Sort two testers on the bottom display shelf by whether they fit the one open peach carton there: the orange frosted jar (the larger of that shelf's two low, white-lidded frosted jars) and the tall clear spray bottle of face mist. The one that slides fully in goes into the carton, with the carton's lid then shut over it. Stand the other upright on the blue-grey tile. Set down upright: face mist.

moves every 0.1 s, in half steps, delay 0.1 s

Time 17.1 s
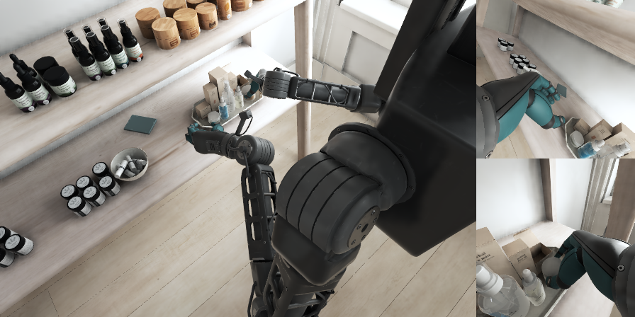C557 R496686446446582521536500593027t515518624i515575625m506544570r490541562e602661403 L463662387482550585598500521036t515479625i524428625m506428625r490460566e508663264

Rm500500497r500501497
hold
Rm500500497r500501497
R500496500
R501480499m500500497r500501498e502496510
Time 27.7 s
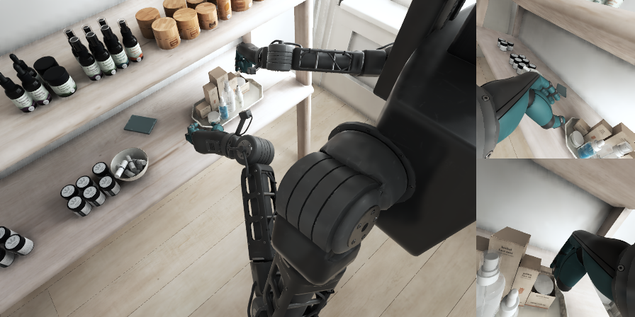C557 R487673458462590522458462583000t521544580i517548624m506543575r490540566e607648425 L463662387482550585598500521036t515479625i524428625m506428625r490460566e508663264

R513538484
R507532490
R501524496
R501516499
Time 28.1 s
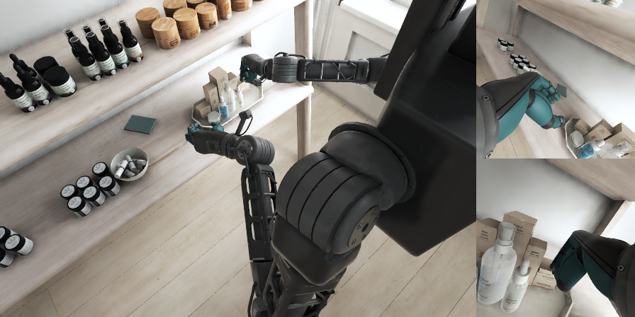C557 R490680454462590522458463583000t521544580i517548624m506543575r490540566e611651422 L463662387482550585598500521036t515479625i524428625m506428625r490460566e508663264

R500508500
R501504499
R504490499e504494510
R510470498e507490515
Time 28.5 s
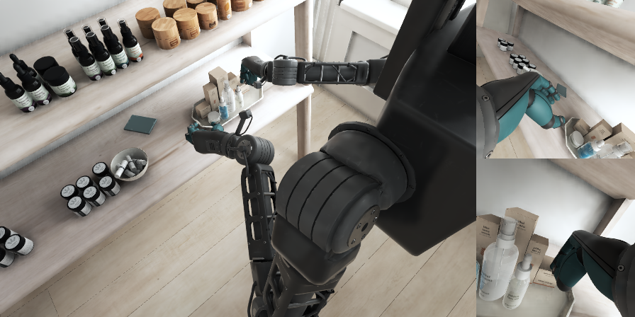C557 R490681454462590522458462583000t521544580i517548624m506543575r490540566e611651422 L463662387482550585598500521036t515479625i524428625m506428625r490460566e508663264

R520452497e516488515
R527450493e523490511
R527462493e523492508
R521476493e518496507
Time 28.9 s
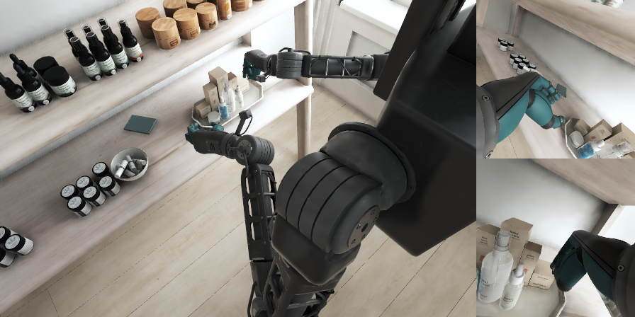C557 R494674453462590522458462583000t521544580i517548625m506543575r490540566e614649425 L463662387482550585598500521036t515479625i524428625m506428625r490460566e508663264

hold
R504496499
hold
hold
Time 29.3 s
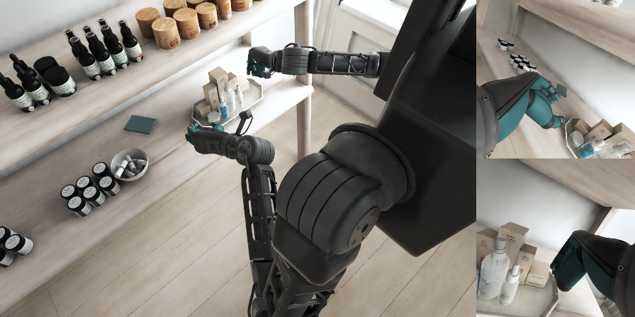C557 R496671452462590522458463583000t521544580i517548625m506543575r490540566e616649425 L463662387482550585598500521036t515479625i524428625m506428625r490460566e508663264

R518498490500494500500
R541496478500484500500
R570494465500474500500
R589490458500468500500e616454518 L506500503
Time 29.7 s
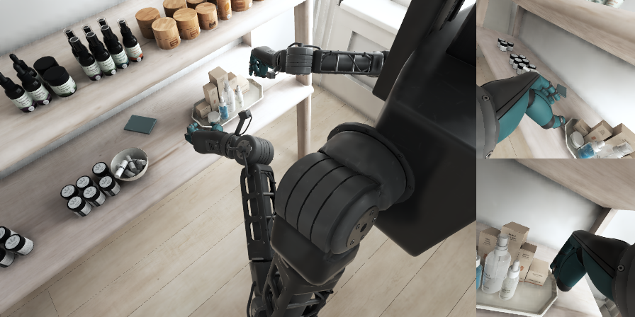C557 R500670450461590520454462581000t521544580i517548625m506543575r490540566e622648426 L463662387482550585598500521036t515479625i524428625m506428625r490460566e508663264

R598488453500466500500e626434520 L512500517503498500500
R596488453500466500500 L520500534504496501500
R583490458499468499500 L529500553507492501500
R569492467499472499500 L538498565509490503500e532520570
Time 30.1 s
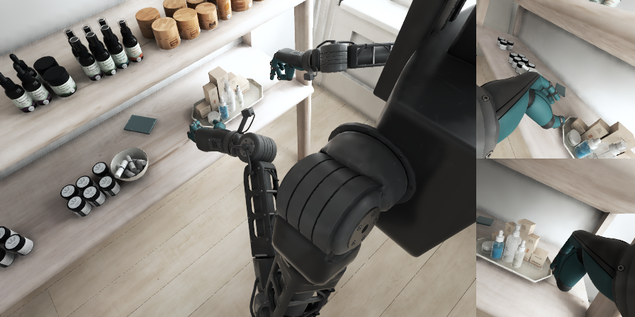C557 R518668440458590511438462568000t521544580i517548625m506543575r490540566e646636429 L465662390481548585598500522036t515479625i524428625m506428625r490460566e509664267

R551494477499480501500 L542498572510490504500e508516575
R532496484499488501500 L541498573510490504500e481510574
R514498489 L539498572511490503500e468506578
R501498496500498500500 L538496570511492503500e468500578
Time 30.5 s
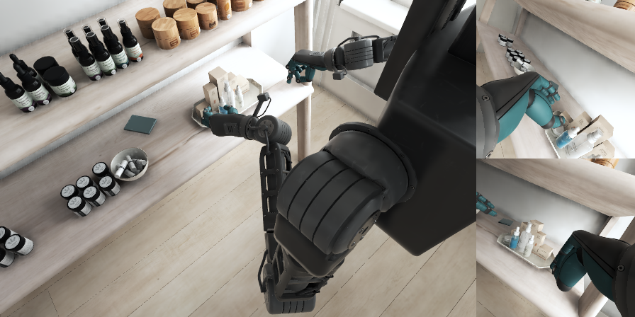C557 R530667435456590505428462558000t521544580i517548625m506543575r490540566e659624430 L473662404474542587596500528036t515479625i524428625m506428625r490460566e512668282

L536498563509492503500e488498569
L532498553507494501500
L526500539504496501500
L517500525504498501500
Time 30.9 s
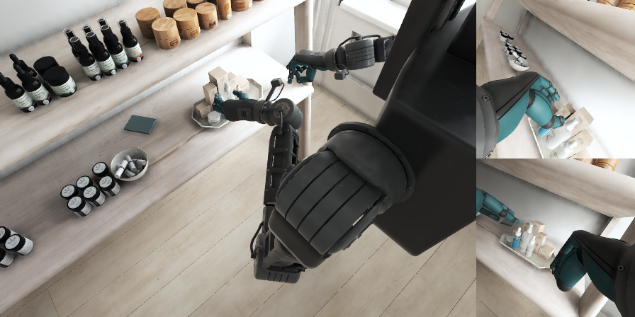C557 R530666434456590504428462558000t521544580i517548625m506543575r490540566e659623430 L480661417468536588594500534036t515479625i524428625m506428625r490460566e509668297

L507500513
hold
hold
hold
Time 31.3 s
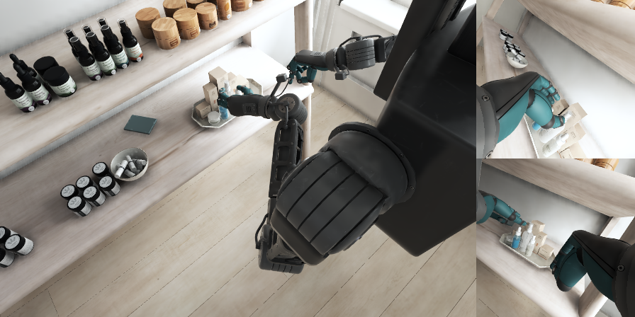C557 R530666434456590504428462558000t521544580i517548625m506543575r490540566e659623430 L482661420467534588594500535036t515479625i524428625m506428625r490460566e511667300

L493508516
L486516531
L481520546
L479518550
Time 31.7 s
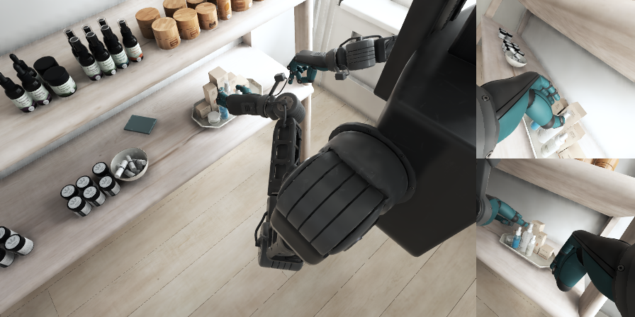C557 R530666434456590504428462558000t521544580i517548625m506543575r490540566e659623430 L481662423467534588594500535036t515479625i524428625m506428625r490460566e511667303

L482516541499498499500
L488512530
L495508514e492496514
hold
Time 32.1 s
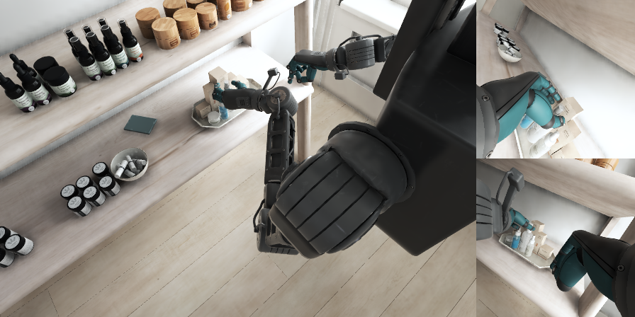C557 R530666434456590504428462558000t521544580i517548625m506543575r490540566e659623430 L477665432466534588593500536036t515479625i524428625m506428625r490460566e511666310

hold
R500500500
Lt500494500i500504500m500505500
hold
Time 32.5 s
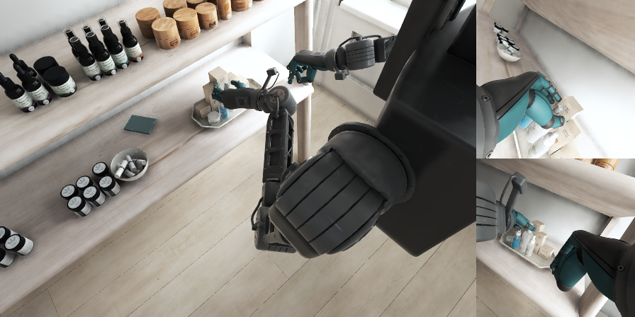C557 R530666434456590504428462558000t521544580i517548625m506543575r490540566e659623430 L477666432466535588593500536036t515479625i524428625m506428625r490460566e510665311

Li500504500m500505500
L500500500t500495500i500504500m500505500
Lt500495500i500504500m500505500
Lt500495500i500504500m500505500
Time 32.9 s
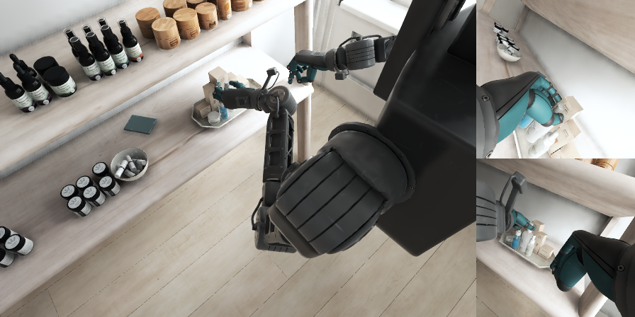C557 R530666434456590504428462558000t521544580i517548625m506543575r490540566e660623430 L477666432466535588593500536025t515473625i524432625m506434625r490460566e510665311

Lt500495500i500504500m500505500
Lt500500499i500504500m500505500
Lt500500499i500504500m500500499
Li500504500m500499499
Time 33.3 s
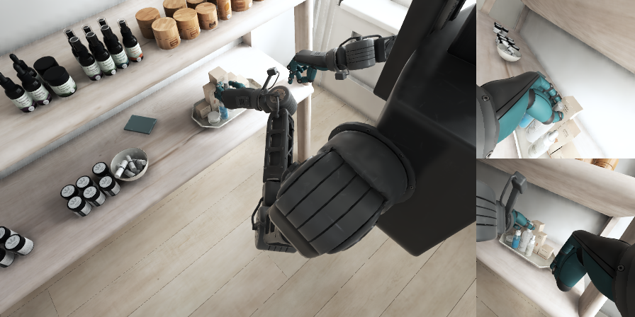C557 R530666434456590504428462558000t521544580i517548625m506543575r490540566e660623430 L477666432466535588593500536017t515470625i524438625m506438626r490460566e510665311

Lt500499500i500504500
Li500501500
Lt501493498i499502499m500503499r500500499
Lt501486496i499504498m499506498r500500497
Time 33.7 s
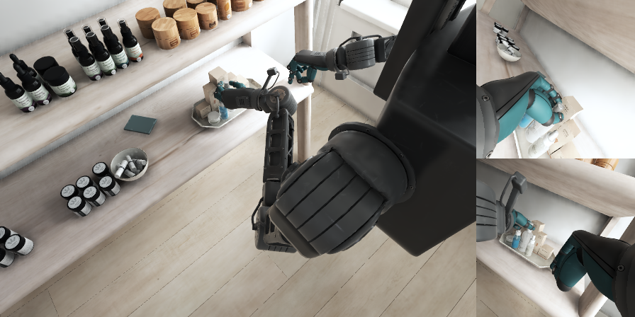C557 R530666434456590504428462558000t521544580i517548625m506543575r490540566e660623430 L477666432466535588593500536018t515471625i524441626m506437625r490460566e510665311

Lt502482494i499507497m499508497
Lt501484495i499508497r500500497
Lr500500497
hold
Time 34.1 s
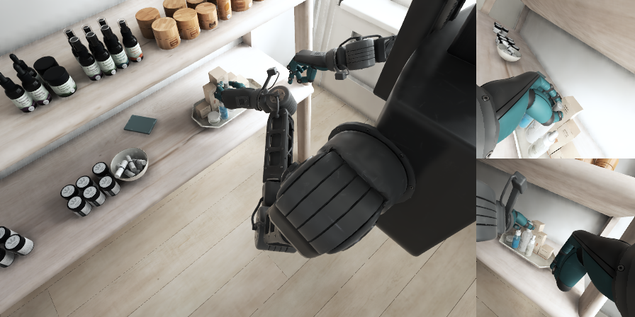C557 R530666434456590504428462558000t521544580i517548625m506543575r490540566e660623430 L477666432466535588593500536013t515468624i524441625m506439624r490460563e510665311

Lr500500497
Lr500499497
hold
Lr500499497
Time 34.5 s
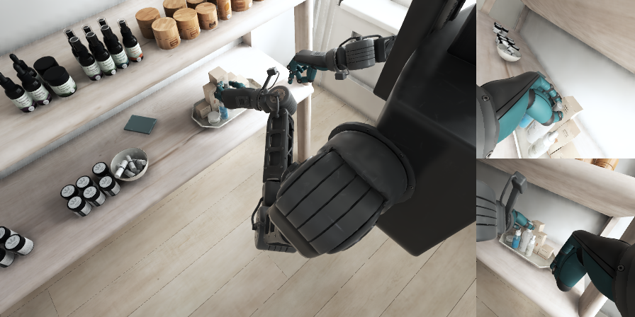C557 R530666434456590504428462558000t521544580i517548625m506543575r490540566e660623430 L477666432466535588593500536013t515468624i524441625m506439624r490459559e510665311

L500496500
L500480500
L501458499501502501500r500499499
L503434500
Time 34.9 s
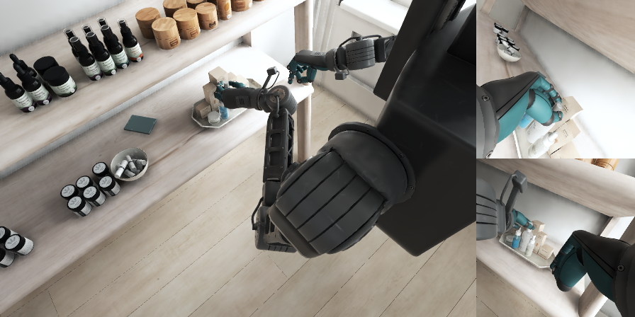C557 R530666434456590504428462558000t521544580i517548625m506543575r490540566e659623430 L477665432466535588593500536013t514468624i524441625m506439624r490459557e510665311

L503420500e492496517
L501410499e468488524
L498408493e476490522
L483416475
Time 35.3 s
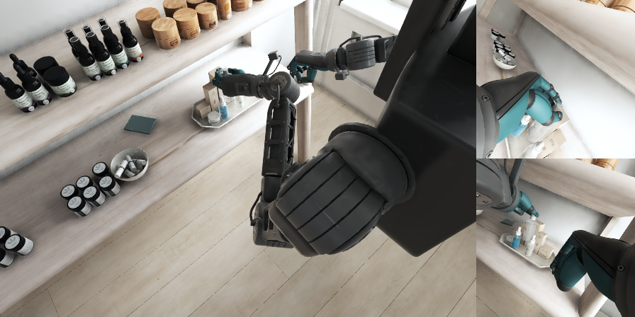C557 R530666434456590504428462558000t521544580i517548625m506543575r490540566e660623430 L478650432467534588594500535013t514468624i524441625m506439625r490458556e507664314

L467436454
L447470434
L430504426
L417530430500498500500e462506418
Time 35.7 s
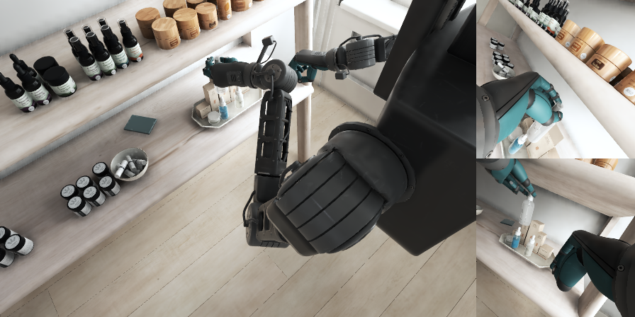C557 R530666434456590504428462558000t521544580i517548625m506543575r490540566e660623430 L472637424467534588594500535013t514468624i524441625m506439625r490458556e504665311

L416544443e461500423
L415556459500498500500e465496433
L415562470500498500500e472494445
L411562480500496500500e471492461
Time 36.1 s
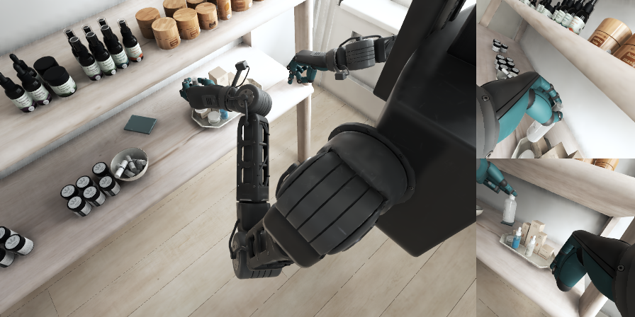C557 R530666434456590504428462558000t521544580i517548625m506543575r490540566e660623430 L455645412467534588593500536013t514468624i524441625m506439625r490458556e497665296

L405554489e467490476
L398538501e462486496
L394522514500498500500e459482516
L391510525e457480530
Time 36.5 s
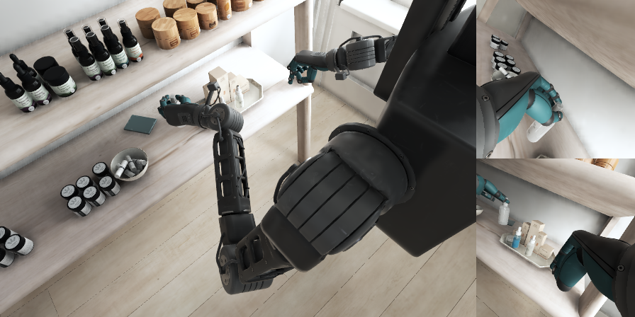C557 R530666434456590504428462558000t521544580i517548625m506543575r490540566e660623430 L436656409465534587593500537013t514468624i524441625m506439625r490458556e490663290

L393506530500498500500e457478539
L397506531e458476543
L403508531500498500500e461474546
L417512531
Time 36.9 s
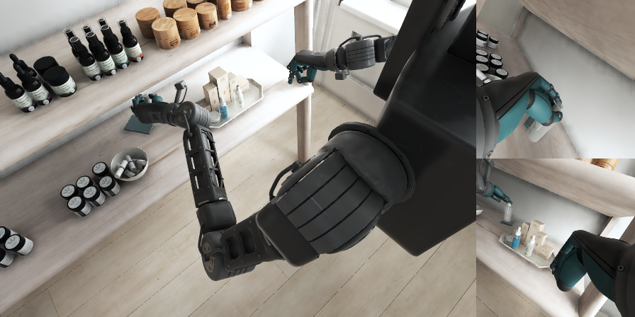C557 R530666434456590504428462558000t521544580i517548625m506543575r490540566e660623430 L414658415464534587592500538013t514468624i524441625m506439625r490458556e481658297

L432512529500498500500
L454512522t503485496m500508497r500499500
L471508516500498500500
L486504506
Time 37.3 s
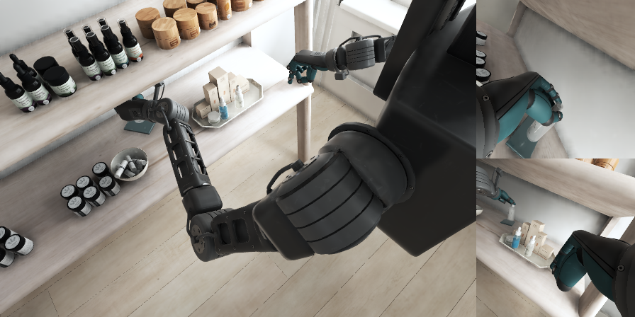C557 R530666434456590504428462558000t521544580i517548625m506543575r490540566e660623430 L400660420463534587592500539013t514468624i524441625m506439625r490457556e476654306

L496502501
L500500500
hold
hold
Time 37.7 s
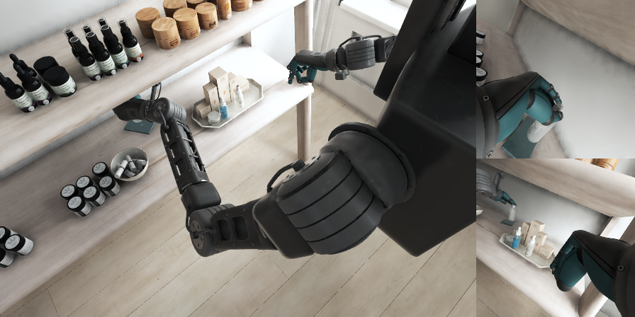C557 R530666434456590504428462558000t521544580i517548625m506543575r490540566e659623430 L398661421463534586592500540013t515468624i524441625m506440625r490457556e476654308

hold
hold
L499498501
hold
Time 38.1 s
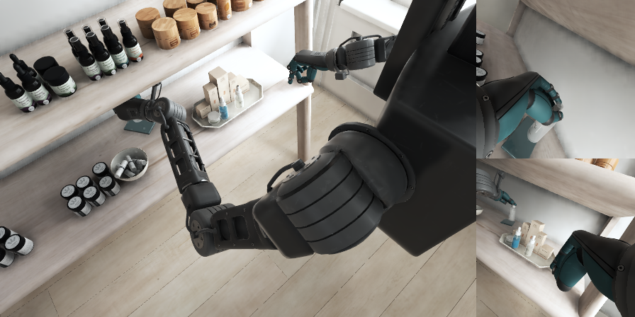C557 R530666434456590504428462558000t521544580i517548625m506543575r490540566e660623430 L398661421463534586592500540013t515468624i524441625m506440625r490457556e476654308

hold
hold
hold
L500504492494500497500
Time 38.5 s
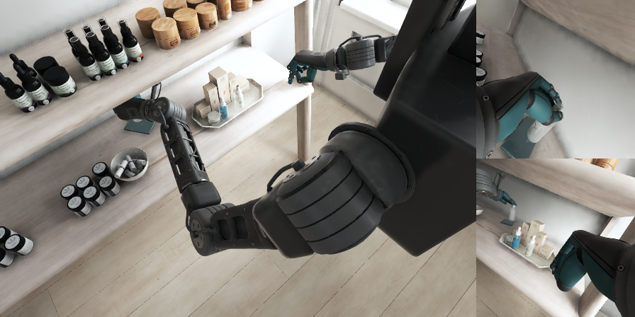C557 R530666434456590504428462558000t521544580i517548625m506543575r490540566e660623430 L398661421463534586592500540013t515468624i524441625m506440625r490457556e476654308

L501508487490500496500
L500510489490500496500
L498510493
L499508499
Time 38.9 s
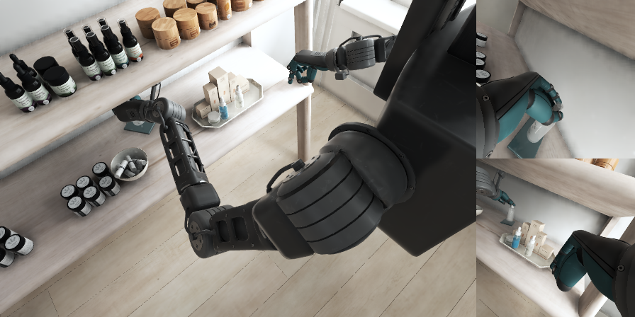C557 R530666434456590504428462558000t521544580i517548625m506543575r490540566e660623430 L398663419464539585592500540013t515468624i524441625m506440625r490457556e475654307

L500508500
L500508500
L500506500
L499504499
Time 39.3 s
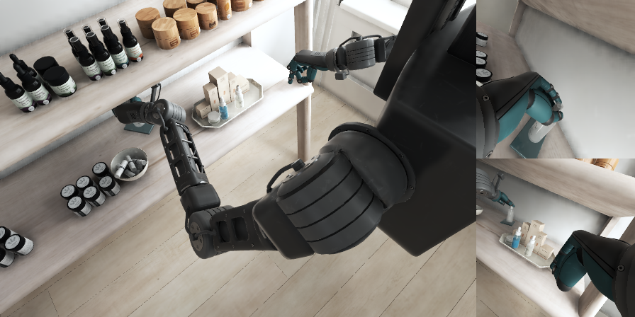C557 R530666434456590504428462558000t521544580i517548625m506543575r490540566e660623430 L398664419464539584592500540013t515468624i524441625m506440625r490457556e476654307

hold
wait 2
Lt501488496i499506498m500505497
Lt500496499i500502499m500502499
Lt500501500i500499500m500499500
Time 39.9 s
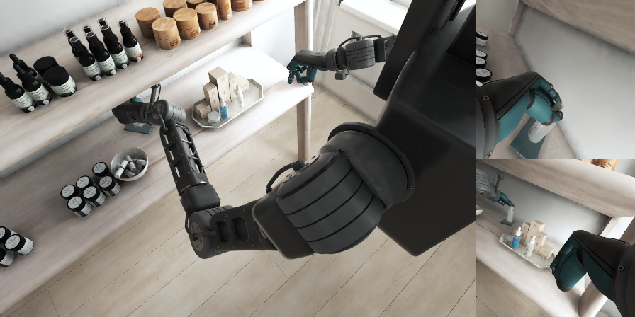C557 R530666434456590504428462558000t521544580i517548625m506543575r490540566e660623430 L398665419464539584592500540014t516469624i524441625m506439624r490457556e476654307

Lt500503500i500497500m500497500
Lt500505500i500495500m500495500
Lt499517499i500482500m500482500r500502504
Lt500517500i500482501m500483501r500501505
Lt500511500r500501505
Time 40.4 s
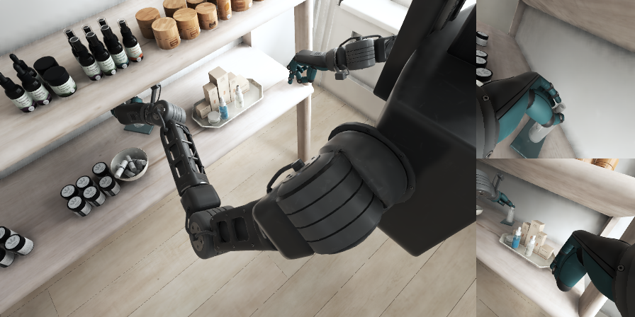C557 R530666434456590504428462558000t521544580i517548625m506543575r490540566e659623430 L398665419464540584592500540029t515476624i524433625m507432625r490457557e476654307

Lr500501505
L501500501r500501505
Lr500501504
hold
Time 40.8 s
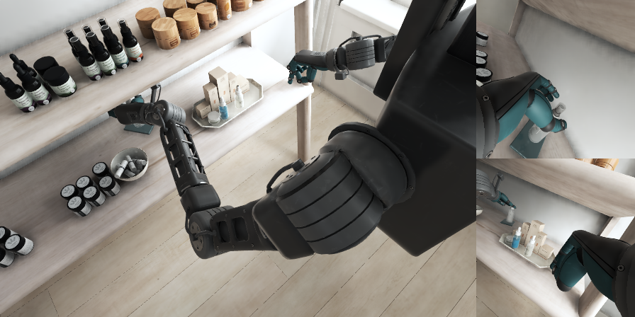C557 R530666434456590504428462558000t521544580i517548625m506543575r490540566e660623430 L398665419464539584592500540052t515487624i524420626m507420625r490459564e476654307

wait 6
L500498497
L507494482e494502477
L515490464
L525486443
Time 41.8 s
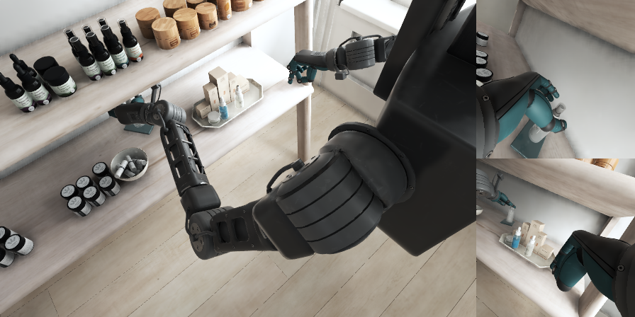C557 R530666434456590504428462558000t521544580i517548625m506543575r490540566e660623430 L398665418464539584592500540052t515487624i524420626m507420625r490459566e476654305

L532482430
L540484422e510508415
L544486420e512504411
L542490429e515502419
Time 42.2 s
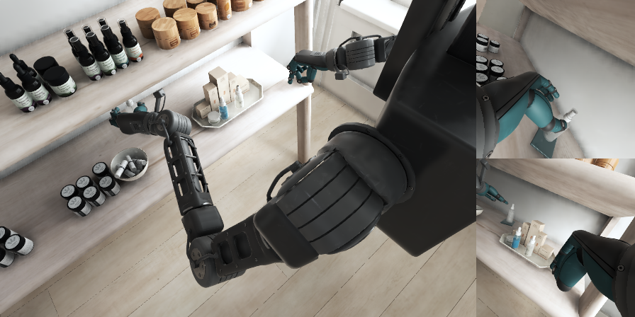C557 R530666434456590504428462558000t521544580i517548625m506543575r490540566e660623430 L405661405464540584592500540052t515487624i524420626m507420625r490459566e477656291

L536492440e516500435
L526494459
L518496473
L507498487
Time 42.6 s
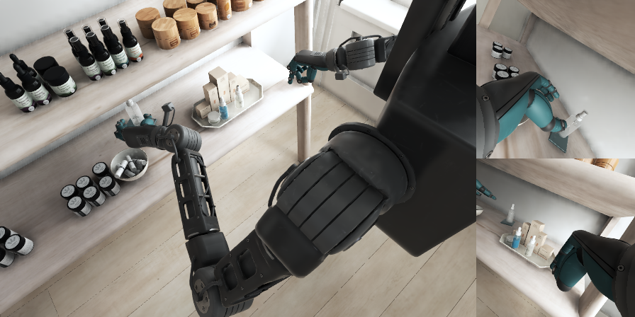C557 R530666434456590504428462558000t521544580i517548625m506543575r490540566e660623430 L412660392464540584592500540052t515487624i524420626m507420625r490459566e480656277

hold
hold
hold
hold
hold
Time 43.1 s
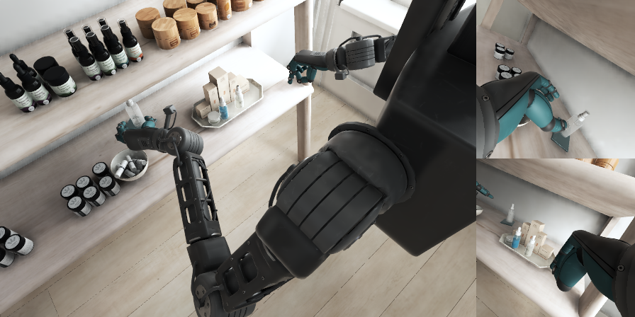C557 R530666434456590504428462558000t521544580i517548625m506543575r490540566e659623430 L413659390464539584592500540052t515487624i524420626m507420625r490459566e481656275

L501502499
hold
hold
hold
hold
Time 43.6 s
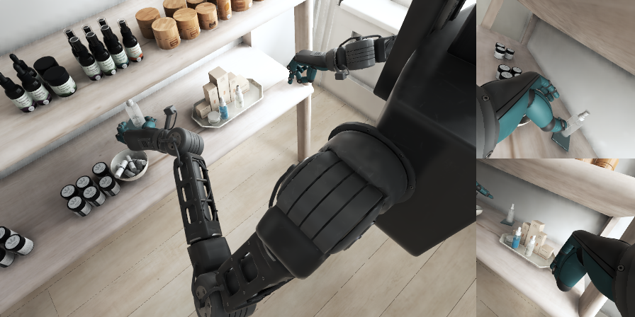C557 R530666434456590504428462558000t521544580i517548625m506543575r490540566e659623430 L413660390464539584592500540052t515487624i524420626m507420625r490459566e481656275

hold
hold
hold
hold
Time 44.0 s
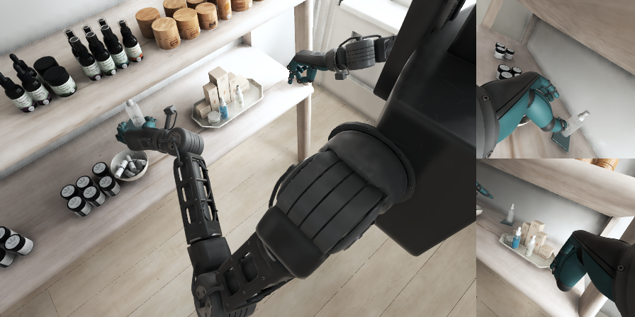C557 R530666434456590504428462558000t521544580i517548625m506543575r490540566e659623430 L413660390464539584592500540052t515487624i524420626m507420625r490459566e481656275

hold
hold
hold
hold
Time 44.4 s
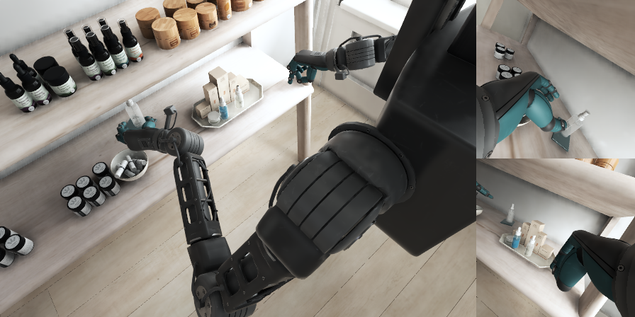C557 R530666434456590504428462558000t521544580i517548625m506543575r490540566e659623430 L413660390464539584592500540052t515487624i524420626m507420625r490459566e481656275

done
